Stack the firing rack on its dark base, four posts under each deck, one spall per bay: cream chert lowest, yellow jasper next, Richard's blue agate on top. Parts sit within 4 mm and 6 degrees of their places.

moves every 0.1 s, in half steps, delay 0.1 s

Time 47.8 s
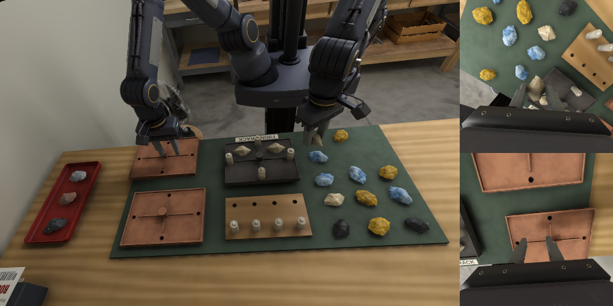C550 R439641369500600500400500498039e455528423 L542625358500600500421500438039e581523413

L419536489498410500500
L431558489498414502500e426550482
L457568492500428502500e443548481
L476568498500442502500e454542485
L492552500498460502500
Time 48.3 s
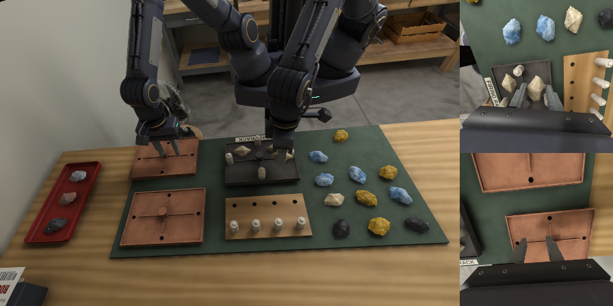C550 R439641369500600500400500498039e455528423 L524638355501600501485501401039e560535410

L500532502498474500500
L502514502500488500500
L502504500
L502500502
hold
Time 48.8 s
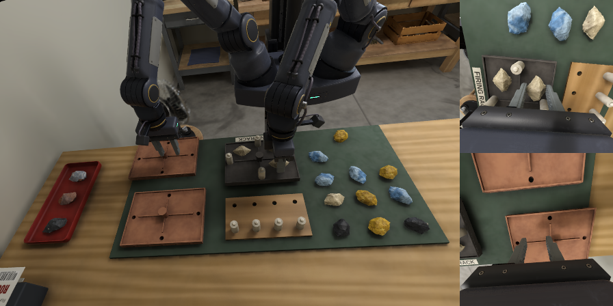C550 R439641369500600500400500498039e455528423 L523645355500600500502500400039e555539409

hold
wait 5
L504514503
L504528503
L502528502
L502520500500500502510
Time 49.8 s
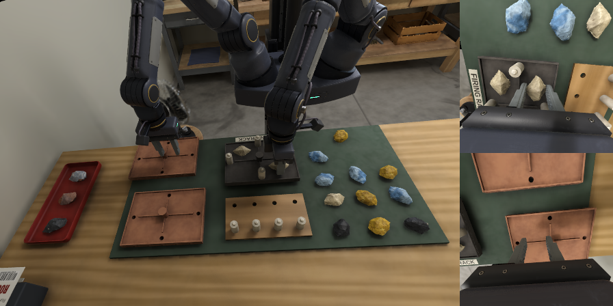C550 R439641369500600500400500498039e455528423 L523649355501600500502500400039e554541408

L502510502500500502508
hold
hold
hold
hold
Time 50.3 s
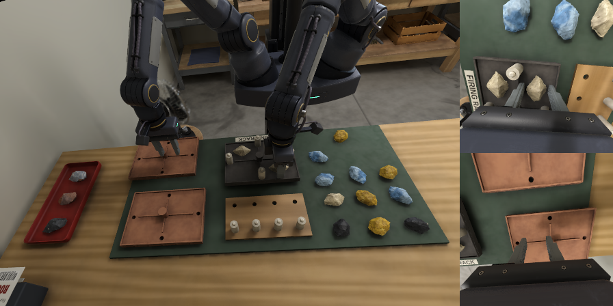C550 R439641369500600500400500498039e455528423 L523651355500600500502500400047e554542407

L502498500
hold
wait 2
L502482502
L504462501500500500506
L513440494
